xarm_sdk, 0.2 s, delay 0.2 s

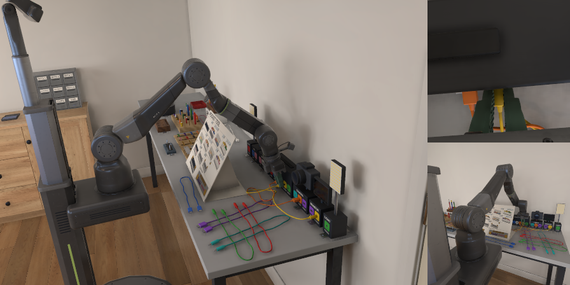R 709 -174 850, 26 -1 -97, -6 -100 0, 11. Base. Camera 25 -1458 1619, 28 89 -37, 94 -33 -7
arm.set_servo_cartesian([708.6, -174.3, 849.8, -179.8, -15.1, -3.7])
arm.set_gripper_position(82)
base.move(0.0, 0.0, 0.0)

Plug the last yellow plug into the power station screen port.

arm.set_servo_cartesian([723.8, -175.3, 851.6, -179.9, -16.0, -3.6])
arm.set_gripper_position(0)
